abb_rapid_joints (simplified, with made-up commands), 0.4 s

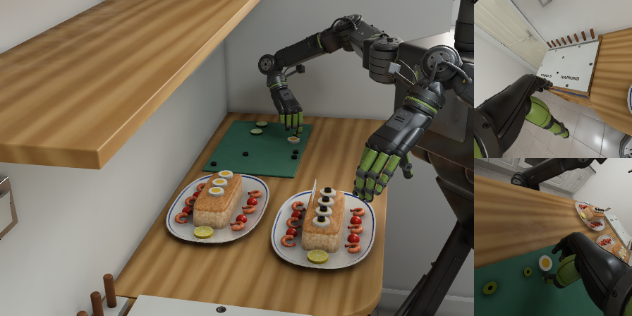R joints 89 118 -118 68 126 -93 -142, 45 -626 46, -1 1 -100, 9 100 1, 30, tips 15 15 124, 15 78 125, 7 44 74, -10 40 66, -21 39 59. L joints 97 52 -67 125 74 -99 68, 429 177 318, 0 0 -100, -100 0 0, 96, tips 15 12 123, 21 -106 124, 4 -106 125, -13 -107 122, -28 -104 102. Torso joints 434. Base. Camera 1171 915 858, -46 -78 -43, -85 52 -4
T_ROB_R: MoveAbsJ [88.6,117.5,-117.5,67.7,126.2,-93.5,-142.4], v10, fine, tool0;
T_ROB_R: g_MoveTo 30.4;
T_ROB_R: Set_thumb [15.0,15.5,124.0];
T_ROB_R: Set_index [15.0,78.3,124.9];
T_ROB_R: Set_middle [6.7,43.6,73.8];
T_ROB_R: Set_ring [-9.9,40.3,65.9];
T_ROB_R: Set_little [-21.3,38.9,59.4];
T_ROB_L: MoveAbsJ [96.6,51.7,-66.9,124.8,74.0,-99.0,68.2], v10, fine, tool0;
T_ROB_L: g_MoveTo 96.0;
T_ROB_L: Set_thumb [15.0,12.0,123.1];
T_ROB_L: Set_index [21.1,-105.6,124.2];
T_ROB_L: Set_middle [4.0,-106.2,125.3];
T_ROB_L: Set_ring [-12.6,-106.9,121.5];
T_ROB_L: Set_little [-28.2,-104.4,102.2];
Set_torso [434.0];
Set_base [0.0,0.0,0.0];

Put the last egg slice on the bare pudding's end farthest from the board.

T_ROB_R: MoveAbsJ [88.9,117.5,-118.4,67.8,126.2,-92.8,-142.5], v10, fine, tool0;
T_ROB_R: g_MoveTo 30.6;
T_ROB_R: Set_thumb [15.1,15.0,124.0];
T_ROB_R: Set_index [15.1,78.1,124.9];
T_ROB_R: Set_middle [6.7,43.6,73.1];
T_ROB_R: Set_ring [-9.9,40.3,66.0];
T_ROB_R: Set_little [-21.0,38.9,59.0];
T_ROB_L: MoveAbsJ [96.6,51.6,-66.9,124.8,74.0,-99.0,68.3], v10, fine, tool0;
Set_base [-0.1,0.1,0.0];
